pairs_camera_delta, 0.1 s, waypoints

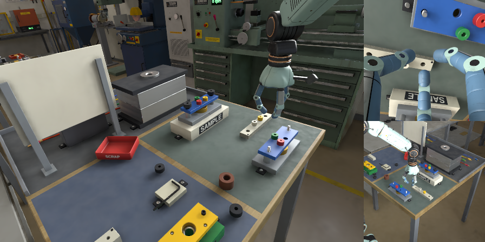R 289 -33 683, 8 87 49, -87 30 -38, 29, tips 0 -23 147, 20 11 146, -19 11 146. Base. Camera 1303, -8 -86 -51

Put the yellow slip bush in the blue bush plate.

position x=+4 y=-26 z=+66 rotation rx=+0.4 ry=+0.6 rz=+0.3 grip=-1 index index_x=-1 index_y=-1 index_z=+0 middle middle_x=+0 middle_y=+0 middle_z=+0 | base forward=+0 left=+1 turn_left=+0.0
